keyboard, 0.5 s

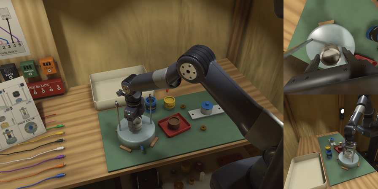R -70 861 833, 0 100 0, 40 0 91, 74. Base. Camera 1761, -3 64 77, 100 5 0

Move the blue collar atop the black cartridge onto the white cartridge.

> d1 r30 w5
